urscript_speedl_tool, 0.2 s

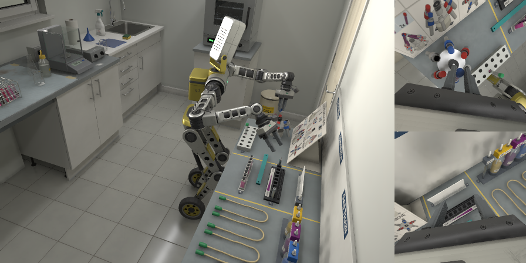R 437 836 1186, 54 71 -46, -65 0 -76, 64. L 601 910 1714, -10 94 -34, -93 -21 -30, 19. Base. Camera 1886, 3 55 84, 100 -6 0

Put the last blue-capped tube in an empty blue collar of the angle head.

speedl(in_tool([0.000, 0.000, 0.000, 0.00, 0.00, 0.00]), a=5) # right
rq_move(106) # right
speedl(in_tool([-0.065, 0.000, 0.069, 0.00, 0.00, 0.00]), a=5) # left
rq_move(221) # left
set_base([0.000, 0.000, 0.00])
